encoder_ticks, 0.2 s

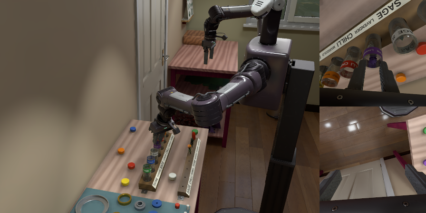R joints 162 56 -146 118 -84 34 135, 397 -320 366, 0 0 -100, 0 100 0, 110. L joints 71 73 -88 115 -59 -15 97, 460 276 124, 28 -15 -95, 49 87 1, 23. Torso joints 869. Base. Camera -45 1392 912, 36 -82 -44, -91 -41 1
3892,2688,386,3391,1091,2430,3585,110,2856,2882,1051,3353,1379,1878,3147,23,869,0,0,2048

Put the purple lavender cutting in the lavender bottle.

3892,2688,386,3391,1091,2430,3585,110,2856,2882,1051,3353,1379,1879,3148,30,869,0,0,2048
